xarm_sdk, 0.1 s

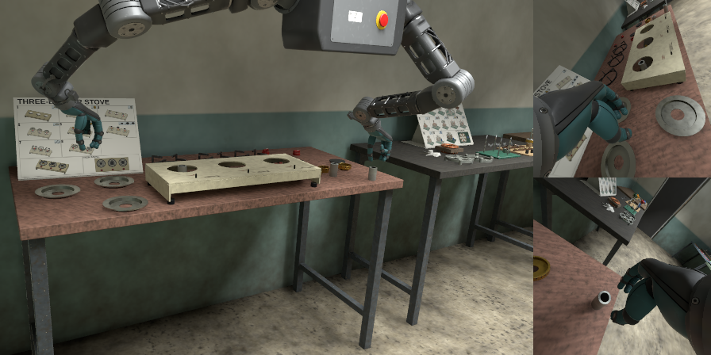R 191 -488 96, 0 1 -100, -16 -99 -1, 44, tips 15 17 124, 24 76 125, 7 76 125, -10 40 66. L 464 537 178, -1 0 -100, -42 91 0, 27, tips 15 -26 125, 23 -68 125, 6 -68 125, -10 -40 66. Base. Camera -907 965 490, 74 -61 -27, -62 -78 6
right.set_servo_cartesian([190.9, -488.2, 95.8, -179.7, -0.1, -9.2])
right.set_gripper_position(392)
right.move_thumb(15.0, 16.9, 124.2)
right.move_index(24.0, 76.0, 125.3)
right.move_middle(6.7, 76.4, 125.2)
right.move_ring(-9.8, 40.3, 65.7)
left.set_servo_cartesian([464.1, 537.2, 177.8, -180.0, -0.3, -155.0])
left.set_gripper_position(240)
left.move_thumb(14.8, -25.6, 124.6)
left.move_index(23.5, -67.7, 125.2)
left.move_middle(6.2, -67.7, 125.0)
left.move_ring(-9.9, -40.3, 66.1)
base.move(0.0, 0.0, 0.0)

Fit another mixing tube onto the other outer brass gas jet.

right.set_servo_cartesian([193.0, -489.0, 93.8, -179.7, 0.0, -9.2])
right.move_thumb(15.1, 16.9, 124.2)
right.move_index(24.0, 75.8, 125.3)
right.move_middle(6.7, 76.3, 125.2)
right.move_ring(-9.9, 40.4, 65.4)
left.set_servo_cartesian([463.9, 537.0, 177.6, -180.0, -0.4, -155.0])
left.move_thumb(14.7, -25.7, 124.6)
left.move_ring(-9.9, -40.1, 65.8)
base.move(-0.2, 0.0, 0.0)
